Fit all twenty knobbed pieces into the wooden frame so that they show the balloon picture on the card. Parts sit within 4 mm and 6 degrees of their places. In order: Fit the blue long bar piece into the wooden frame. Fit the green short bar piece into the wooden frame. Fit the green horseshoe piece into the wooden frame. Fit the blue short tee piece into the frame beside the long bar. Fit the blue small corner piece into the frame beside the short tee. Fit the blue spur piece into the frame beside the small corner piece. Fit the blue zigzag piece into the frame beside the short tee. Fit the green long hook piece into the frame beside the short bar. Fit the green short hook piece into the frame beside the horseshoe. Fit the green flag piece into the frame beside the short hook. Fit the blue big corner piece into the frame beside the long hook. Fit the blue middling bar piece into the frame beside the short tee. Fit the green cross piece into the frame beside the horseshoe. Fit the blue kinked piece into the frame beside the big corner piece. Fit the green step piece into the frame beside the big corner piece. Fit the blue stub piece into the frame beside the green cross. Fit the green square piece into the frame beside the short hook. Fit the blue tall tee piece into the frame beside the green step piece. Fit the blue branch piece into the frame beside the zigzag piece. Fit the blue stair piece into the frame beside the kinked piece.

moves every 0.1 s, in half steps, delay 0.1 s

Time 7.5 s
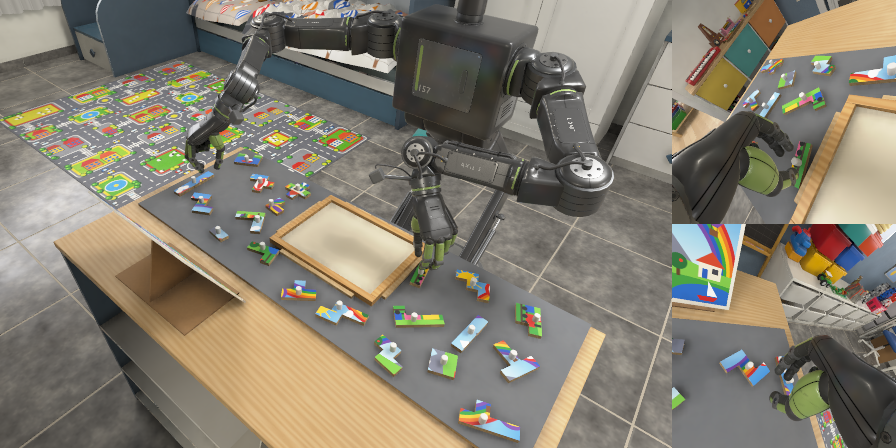C540 R422658495501600500402501482022t515528624i524566625m506566625r490540566l479539560e459601574 L552666421501600500470500595022t515472625i524435626m506434625r490460566l479461560e613612415

R436538543500514502500
R457526529500510502500
R479512514 L502498500
R495502507500502500500
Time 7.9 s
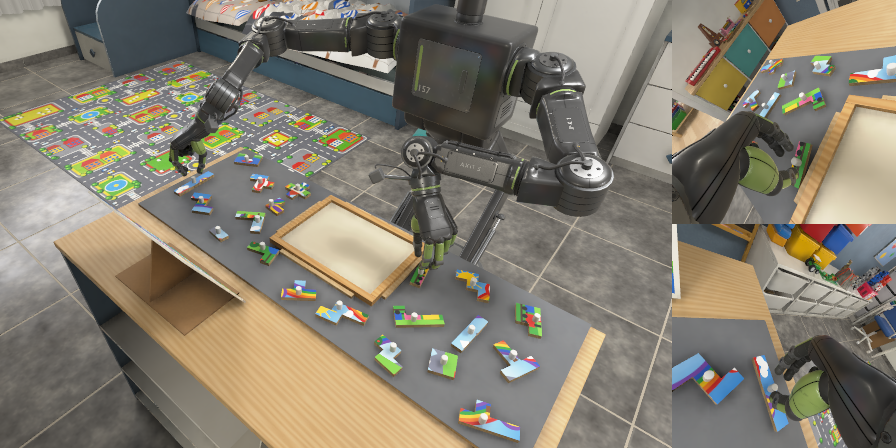C540 R410666503500600500400500491022t515528624i524566625m506566625r490540566l479539560e460603577 L552666421501600500470500595022t515472625i524435626m506434625r490460566l479461560e613612415

hold
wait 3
R504496500
R506494497 L504496500
hold
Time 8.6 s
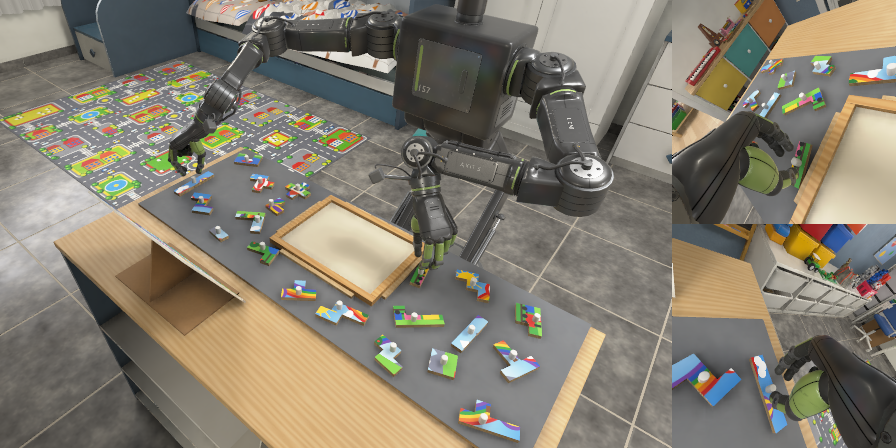C540 R409666503500600500400500491022t515528624i524566625m506566625r490540566l479539560e460603577 L552666421501600500470500595022t515472625i524435626m506434625r490460566l479461560e613612415

hold
hold
R502506502500500502500t500502500i500498500m500499500r500500499 L504510498500498502500t500498500i500502500m500502500e500498500
R502518504r500500498l500501499 L504522496e500498500
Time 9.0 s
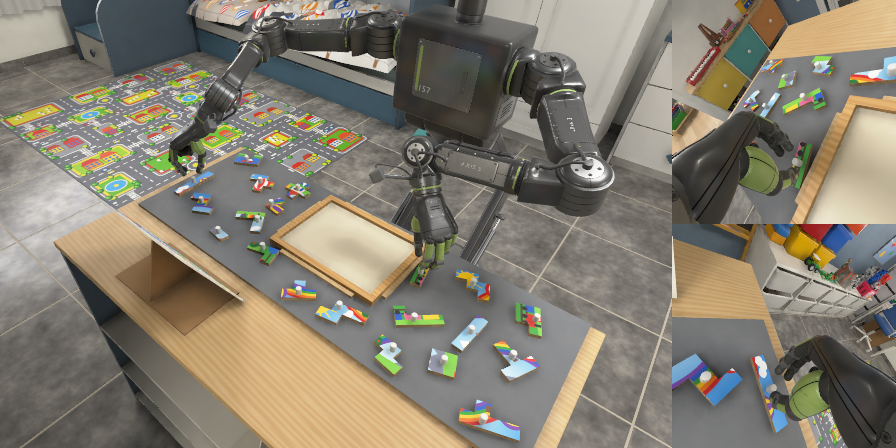C540 R410666503500600500400500491022t515528624i524566625m506566625r490540566l479539560e460603577 L552666421501600500470500595022t515472625i524435626m506434625r490460566l479461560e613612415

R504524504r500500499l500501500 L504526498500498500500i500501500e496498500
R502522502t500502500i500499500m500499500r500500499l500500499 L502524500e494498501
R502516500t499500500m500499500r500500501l500500501 L502518500e494498501
R502510500 L502512500e498494498
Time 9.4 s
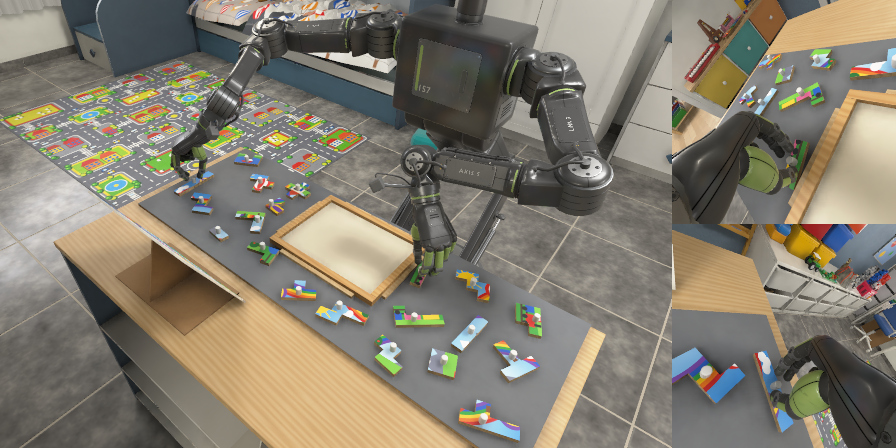C540 R410671503499600500400499491019t515530624i524564625m506565625r490540565l479539559e460605577 L553671421501600500468500595019t515470625i524436626m506436625r490460566l479460560e612612415

R502504502t500499500 Le500494498
hold
hold
hold
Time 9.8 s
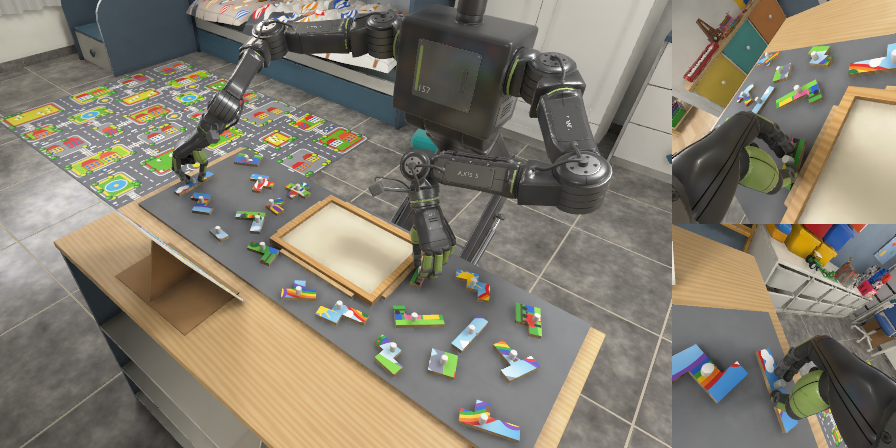C540 R410673503499600500400499491019t515530624i524564626m506564625r490540566l478539560e460606576 L552673421501600500469500595019t515470625i524436626m506436625r490460566l479460560e612611414

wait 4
Rt500504500i500495500m500495500
hold
Rt500504500i500494500m500495500
Rt500504500i500494500m500495500
Rt500504500i500494500m500495500
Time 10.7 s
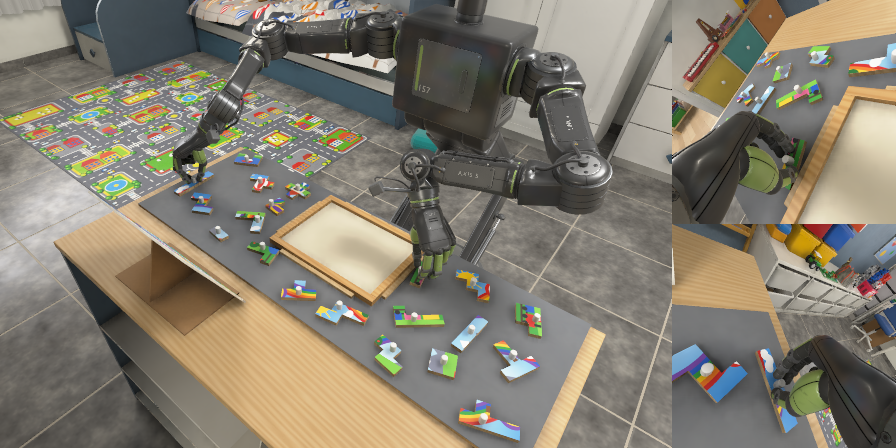C540 R410673503499600500400499491009t515534624i524558626m506559625r490540566l478539560e460605576 L552673421501600500468500595019t515470625i524436626m506436625r490460566l479460560e612611414

Rt500504500i500494500m500495500
Rt500499500i500499499m500495500
Rt500503499i499497499m500499499l501500499
Rr500500498
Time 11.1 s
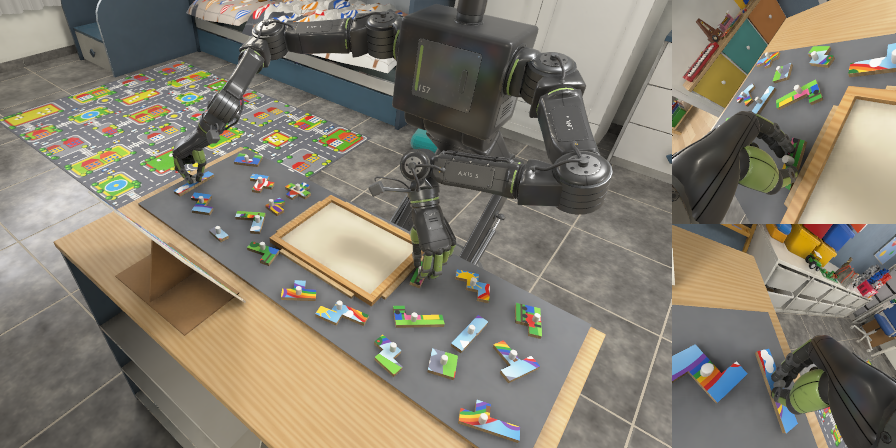C540 R410673503499600500400499491005t515534625i524554626m506554626r490540566l478539560e460605576 L553673421501600500468500595019t515470625i524436626m506436625r490460566l479460560e612611414

Rl500500498
Rl500500498
hold
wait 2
R500490502
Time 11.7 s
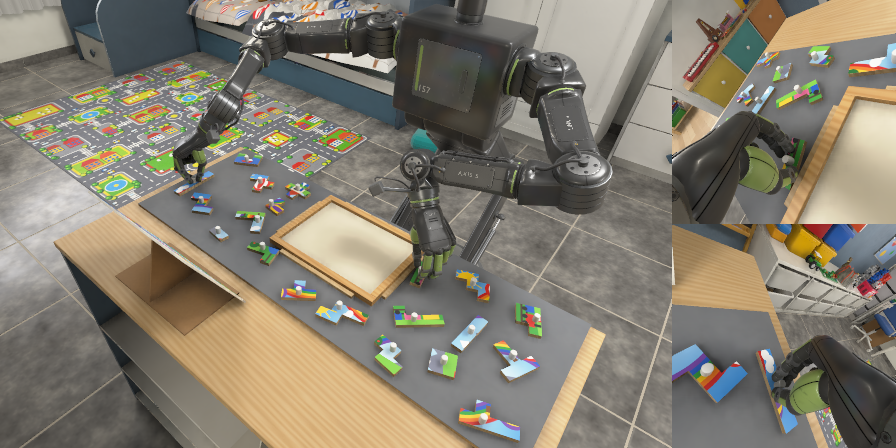C540 R410673503499600500400499491005t515535625i524554626m506555625r490540564l479539557e460605576 L552673421501600500468500595019t515470625i524436626m506436625r490460566l479460560e612611414

R500476502
R504460500
R508450495500498500500
R519452486500490500500
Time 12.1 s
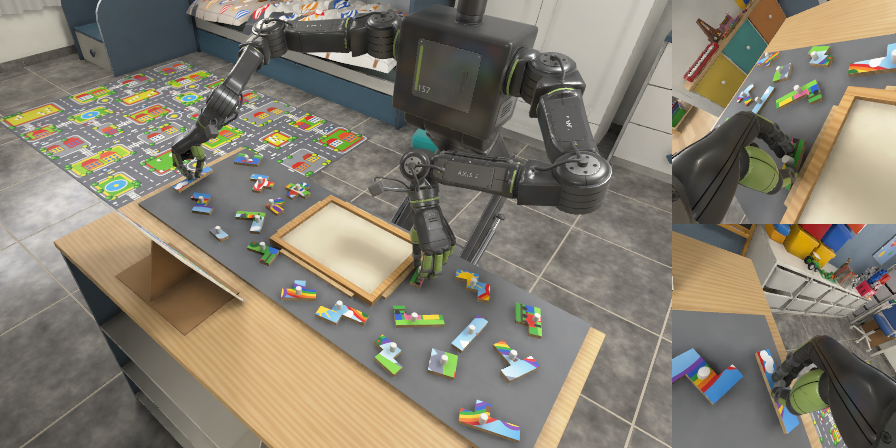C540 R410668504499600500400499492005t515535625i524554626m506556625r490540564l479539557e460604577 L552673421501600500468500595019t515470625i524436626m506436625r490460566l479461560e612611414

R535462472500480500500
R558478454502468500500
R576488438500458500500e497492486
R587496431500452500500
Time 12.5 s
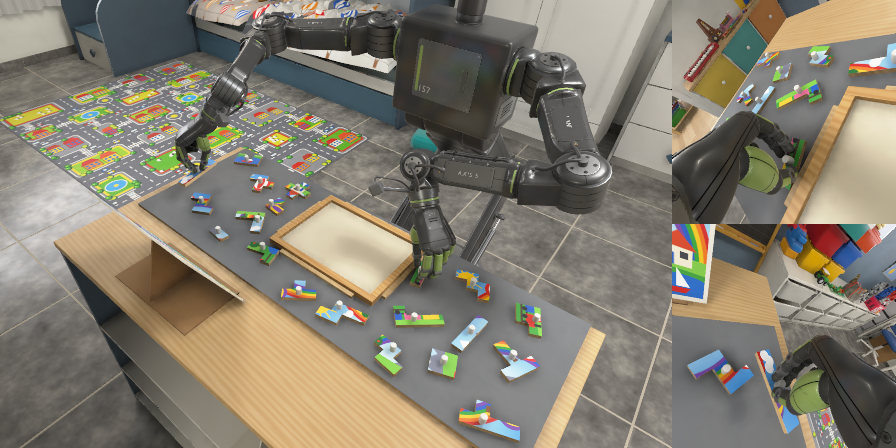C540 R417661497500600500403500477005t515535625i524554626m506556625r490540564l479539557e460602577 L552673421501600500468500595019t515470625i524436626m506436625r490460566l479460560e612611414

R589498429500450500500
R589498429500450500500
R589498429500450500500
R589498429500450498500
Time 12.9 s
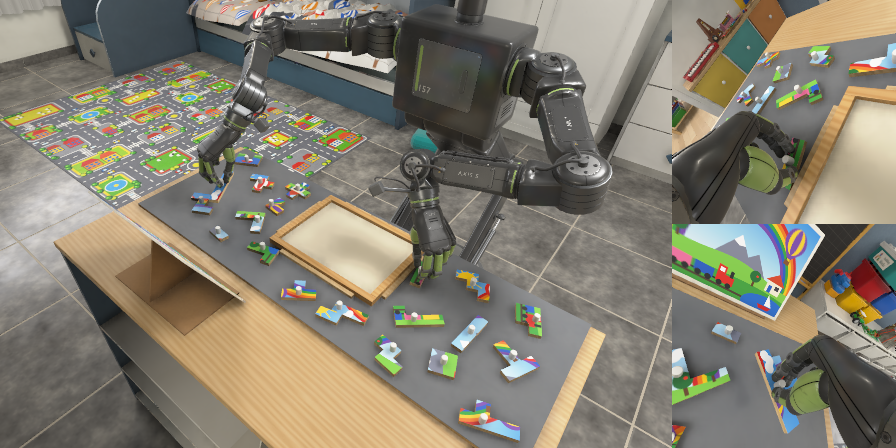C540 R436661481499600500418499443005t515535625i524554626m506556625r490540564l479539557e459602572 L553673421501600500468500595019t515470625i524436626m506436625r490460566l479461560e612611414

R587496431500450498500
R587496431500450500500
R589496429498450500500e500498444
R587498429498452500500e503496435
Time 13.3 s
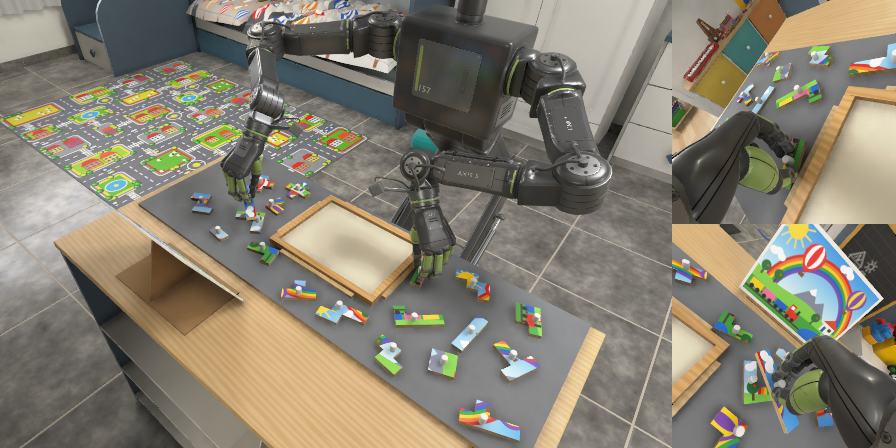C540 R455661465499600501446500416005t515535625i524554626m506556625r490540564l479539557e458603562 L552673421501600500468500595019t515470625i524436626m506436625r490460566l479460560e612611414

R585500431500452500500
R586502433500452498500
R584506435500454498500
R569508445500460500500
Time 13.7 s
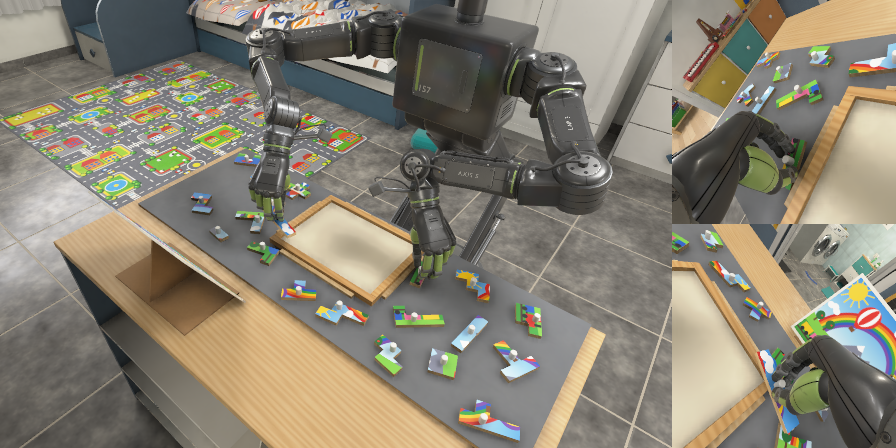C540 R474661449500600500481500402005t515535625i524554626m506556625r490540564l479539557e460603547 L553673420501600500468500595019t515470625i524436626m506436625r490460566l479461560e612611414

R548508463498472500500
R526506481498486500500 L502498502
R510502495
hold
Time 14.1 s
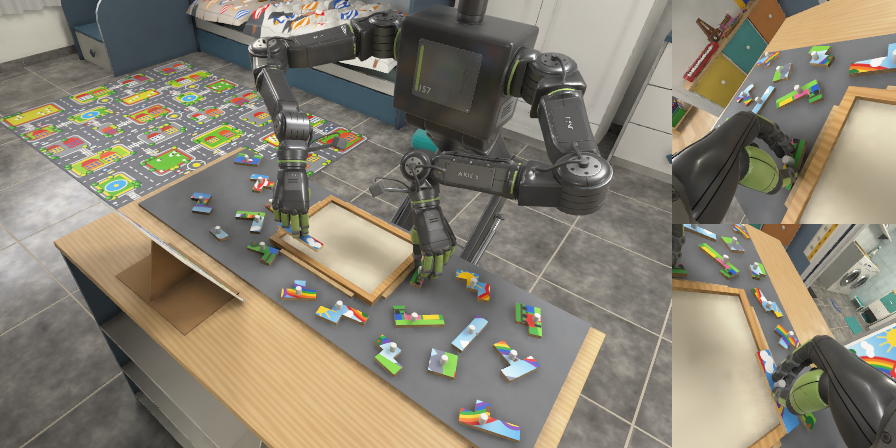C540 R485663440500600500503500400005t515535625i524554626m506556625r490540564l479539557e462605537 L553673420501600500468500595019t515470625i524436626m506436625r490460566l479460560e612611414

R500498502
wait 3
R500498502
hold
hold
R502508502498500496500
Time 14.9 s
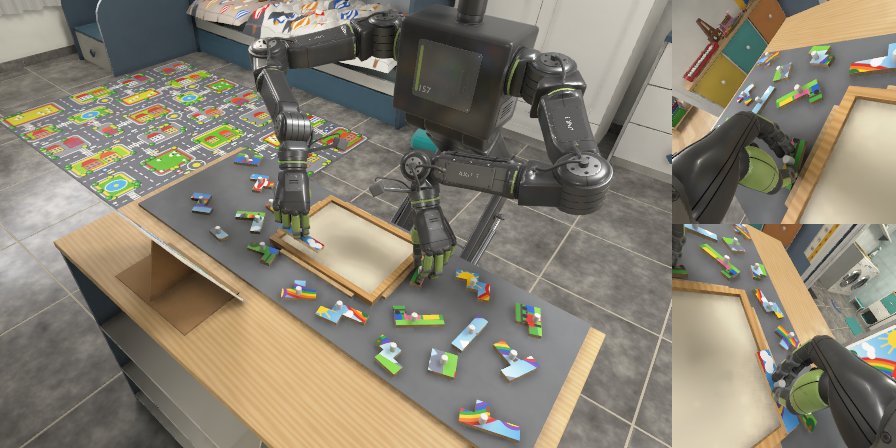C540 R485663440500600500503500400005t515535625i524554626m506556625r490540564l479539557e462605536 L553673421501600500468500595019t515470625i524436626m506436625r490460566l479460560e612611414

R502518502495500492500
R502520502
R502518502
R502516502
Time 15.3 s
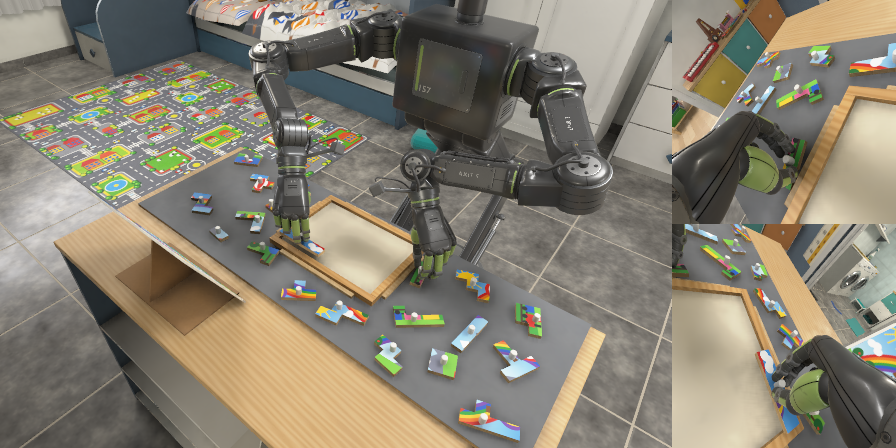C540 R486667440503600498503498400005t515535625i524554626m506556625r490540564l479539557e462607538 L553673421501600500468500595019t515470625i524436626m506436625r490460566l479460560e612611414

R500514500
R500510500
R500506500
R498502500
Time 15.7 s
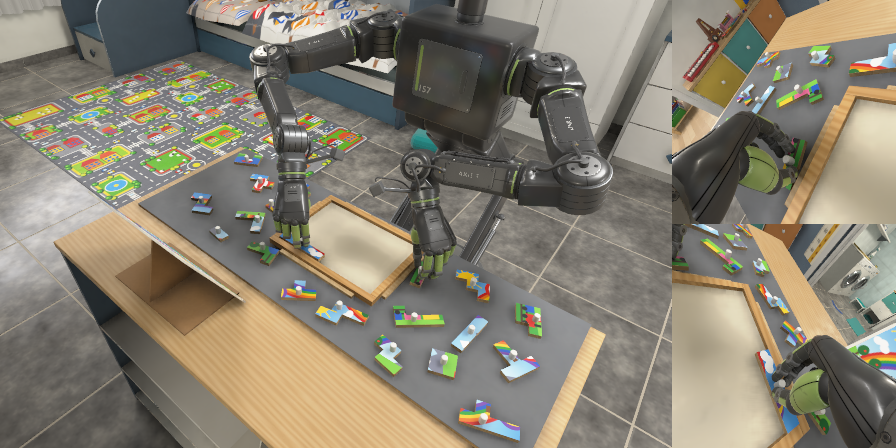C540 R485671440503600498503498400005t515535625i524554626m506556625r490540564l479539557e463609537 L553673420501600500468500595019t515470625i524436626m506436625r490460566l479461560e612611414

R498502500
hold
R500500502
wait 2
Rt501502500i500499500 Lt500494500i500506500m500505500
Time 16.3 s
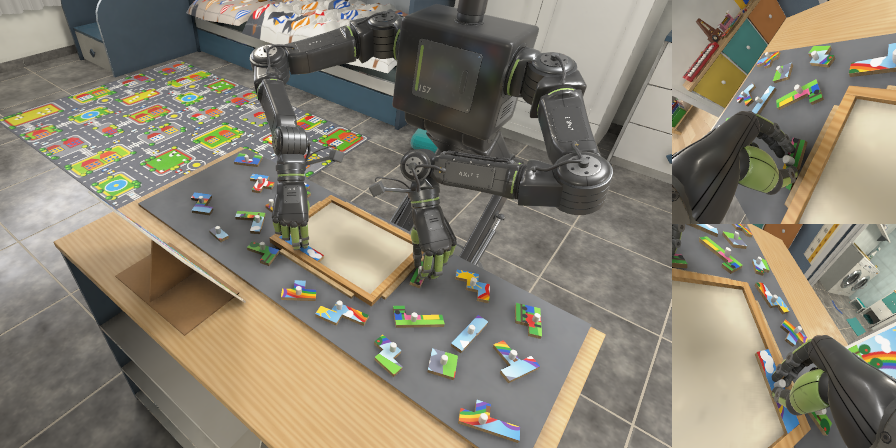C540 R485671440503600498503498400004t515535624i524554626m506556625r490540564l479539557e463609537 L553673421501600500468500595019t515470625i524436626m506436625r490460566l479460560e612611414

Rt500499500i500499500m500499500
Rt500498500i500502500m500502500 Lt500494500i500506500m500505500
Rt500495500i500505500m500505500 Lt500494500i500507500m500505500
Rt500491500i500513500m500510500l500500501 Lt500494500i500506500m500505500
